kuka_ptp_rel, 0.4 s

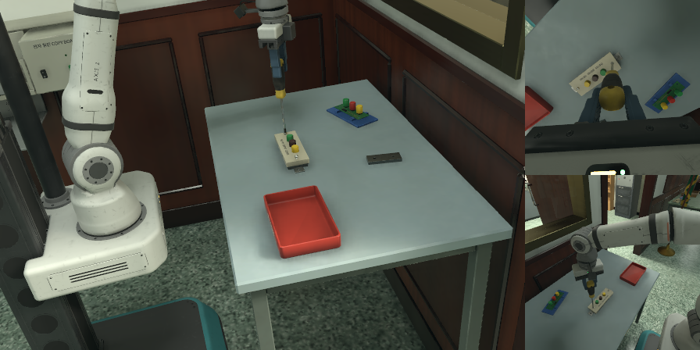R joints -14 13 96 0 71 50, 535 120 964, 1 0 -100, 59 81 1, 31. Torso joints 320. Base. Camera 240 -1089 1414, 15 84 -51, 96 -24 -12

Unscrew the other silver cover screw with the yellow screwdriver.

PTP_REL {A1 -0.54, A2 0.23, A3 -0.30, A4 -0.12, A5 0.07, A6 -48.96}
GRIP(21.7)
